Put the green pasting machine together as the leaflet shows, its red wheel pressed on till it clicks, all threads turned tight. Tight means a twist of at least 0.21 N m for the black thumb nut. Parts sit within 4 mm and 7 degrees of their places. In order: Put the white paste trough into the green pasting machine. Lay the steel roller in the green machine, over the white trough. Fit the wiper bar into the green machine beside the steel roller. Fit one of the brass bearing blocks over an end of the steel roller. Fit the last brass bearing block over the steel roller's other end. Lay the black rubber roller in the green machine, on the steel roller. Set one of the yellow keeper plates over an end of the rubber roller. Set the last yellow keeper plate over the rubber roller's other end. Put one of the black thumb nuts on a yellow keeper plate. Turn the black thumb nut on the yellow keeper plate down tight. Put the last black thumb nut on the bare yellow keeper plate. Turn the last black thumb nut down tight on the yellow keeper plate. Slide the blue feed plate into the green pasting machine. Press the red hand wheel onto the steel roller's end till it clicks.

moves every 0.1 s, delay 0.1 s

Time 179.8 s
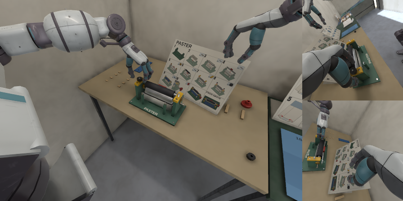C545 R586555372499600502456498590034t521531653i534585655m509585654e626536244 L484595392500600500408500539054t521480653i534405654m509405655e371537344 E547545

L500501501500478500500t501495500i500505500m500506500
Re500500499 L499500499500469499500e479503479
L499500498501463499500i500505500
L499500499501462499500t500501500i499500500
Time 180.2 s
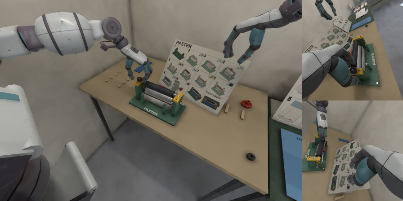C545 R586555372499600502456498590034t521531653i534585655m509585654e626536244 L484596393500600499400500506046t522476653i534409654m509410655e366537339 E547545

L499501499501463499500t500495500i499502500m500504499
L500500500501465499500t499500500i500501500m500500499e488500486
L501499500501465499500t500498500i500501500m500501500
L500499500501465500500m500498500
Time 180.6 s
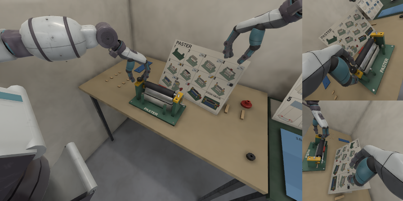C545 R586555372499600502456498590034t521531653i534585655m509585654e626536244 L484596392500600500411500454042t521474653i533411654m509413654e359537332 E547545

L500499499501465500500t500499500i500501500
L501500499501463500500m500499500e506502509
L501500500501461500500
L501499501501459500500
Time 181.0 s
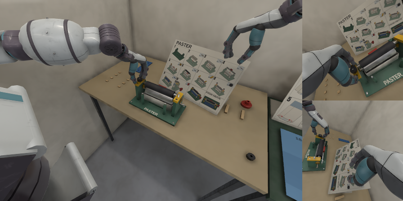C545 R586555372499600502456498590034t521531653i534585655m509585654e626536244 L484596392500600500448500415042t522473653i533412654m509411654e360537333 E547545

L501500500500455501500
L501499501500453501500
L502500500501453501500
L501500500501457502500
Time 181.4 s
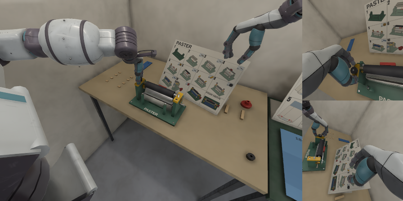C545 R586555372499600502456498590034t521531653i534585655m509585654e626536244 L484596392501600499511499401042t522473653i533412654m509411654e370537344 E547545

L501499500501466502500
L501500500500477502500
L500500500500489502500
L500500500500497501500
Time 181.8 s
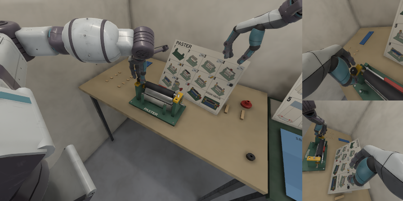C545 R586556372499600502456498590034t521531653i534585655m509585654e626536244 L484596392500600500552500415042t522473653i533412654m509411654e384537355 E547545

hold
hold
hold
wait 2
L502499500
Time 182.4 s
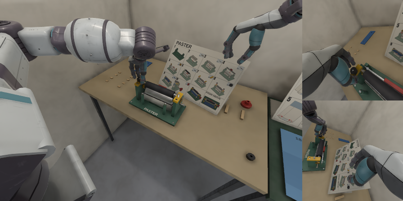C545 R586556372499600502456498590034t521531653i534585655m509585654e626536244 L484596392500600500553501415042t522473653i533412654m509411654e385538356 E547545

L503500500t500496500i500503500m500504500e505496504
L503500500499499500500t500495500i500504500m500505500
Li500504500
L500500499500500500500t500496500i500504500m500505500
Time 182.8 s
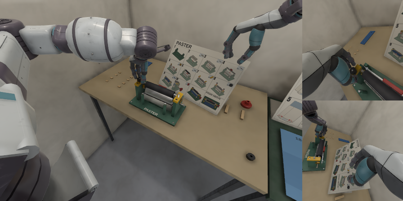C545 R586556372499600502456498590034t521531653i534585655m509585654e626536244 L485596392500600500553500415035t522470653i533415654m509415654e386537357 E547545

Lt500496500i500504500m500505500
Li500504500m500505500
Lt500496500i500504500m500505500
Lt500496500i500504500m500501500
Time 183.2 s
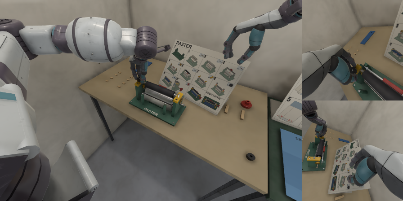C545 R586556372499600502456498590034t521531653i534585655m509585654e626536244 L485596392500600500553500415026t522466653i533419654m509420655e386537357 E547545

L500500500500503500500t500496500i500504500m500499500
L500500500500516500500t500494498i500502499m500504498
L500500500500530500500t502479494i499509497m499512496
L499500500500538499500t503469489i498515495m499517493
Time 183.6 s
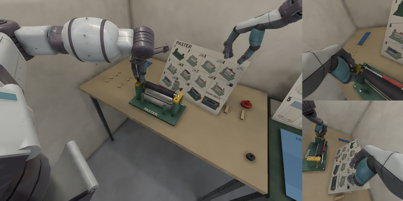C545 R586556372498600502456498590034t521531653i534585655m509585654e626536244 L485596392499600500539500408022t522463653i534421654m509421654e384537355 E547545

L499499500500540499500t502466487i498516495m499517493
L500499500500540499500t501464484i497517494m499518492
L501499501500540499500t498463483i497518493
L501499501500540499500m500517492e473502473
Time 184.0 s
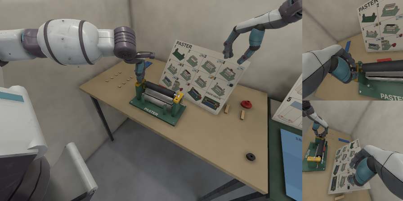C545 R586555372499600502456498590034t521531653i534585655m509585654e627536244 L485597392498600500482499402016t528460652i534423654m507424654e370537343 E547545

L501499500500539498500t495464484i497519493
L502499500500538498500
L502499500500536499500
L503499500500525499500t491465484
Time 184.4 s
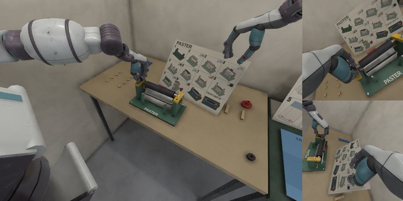C545 R586555372499600502456498590034t521531653i534585655m509585654e627536244 L485597392499600500433500426015t532459652i533422654m507426653e361537333 E547545

Lt488465484m500514493
L503498498
Lt485465484m501512494
R500501499i500501500m500501500 Lt487470487i498517494m501511494
R495507496500503500500t500496500i500504500m500504500 Lt494487496i499507498m501504498
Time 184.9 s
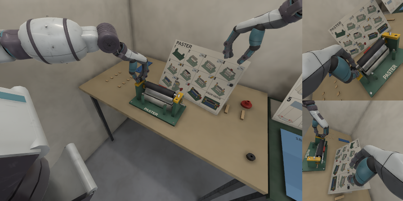C545 R586555372499600502456498590034t521531653i534585655m509585654e626536244 L484597392500600501423500436014t533459652i533422654m507428653e359536332 E547545

R490516492500507500500t500493500i500507500m500507500 Lt501500500i500499500m499500500
R482528487500513500500e508508487 Lt500501500m500499500
R475537483499518500500m500504500e509508484 Lm500499500e501504501
R469544480499520500500e507511487 Lt498500500i500499500m500498500
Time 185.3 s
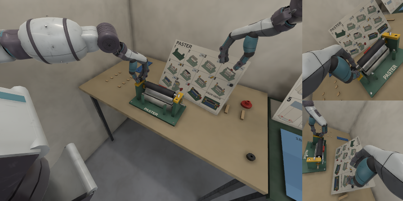C545 R581562369499600502466498594045t521525653i534591655m509591655e629539240 L484596393500600501423500436017t535461653i533420654m506427653e359536332 E547545

R467547479500521500500e505515490 Lt499501499i500498500m500498499
R465549479500522500500 L501500499499501500500t497505499i500494500m500493499
R465549479499522500500 Lt492511500i500490500m501487500
R465549479499522500500 L500500500500500500500t490511501i501491500m503485500
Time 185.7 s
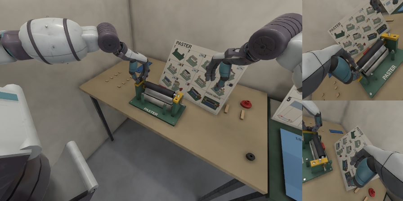C545 R567582360500600501497499600048t521524653i534592655m509592655e630545237 L485596392500600500422500437022t533463652i533418654m506423653e359538332 E547545

R466549479499522500500e489524513 Lt492507501i501495500m502491501
R468546481499520500500e487524515 L499492500i501499500m502498501
R472543484499518499500e485524517 L499480501t498500500
R481536489499512499500 L504471509500496500500
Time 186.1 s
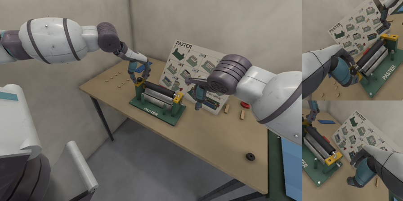C545 R553603352499600501528499596048t521524653i534592655m509592655e626556241 L485595392500600500422500437043t523473653i534410654m509409654e359538332 E547545

R491527494499506500500 L511466521500491500500t499500500
R498515498 L518463533500488500500
L523461540500486501500
L524459543500484501500
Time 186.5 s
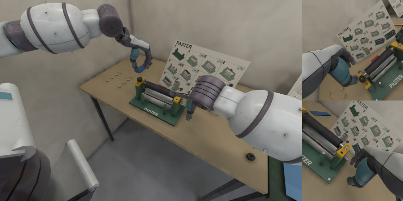C545 R548615348500600500540500592048t521524653i534592655m509592655e623563244 L489581400500600500429500429043t522473653i534410654m509411654e365537338 E547545

L523459543500484500500
R500500500 L523459543501484500500
L524459543501484501500
Re500500500 L525459543501483501500e547486530
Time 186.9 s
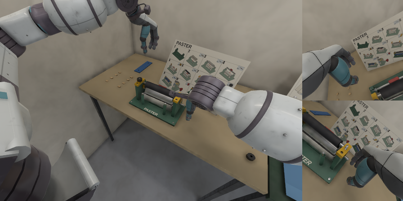C545 R548615348500600500539500592048t521524653i534592655m509592655e623563244 L498563419500600499448499415043t522474653i534410654m509411654e381534353 E547545

L525459543501483501500
L523461541502485501500
L521467538502486501500
L515482528502489500500
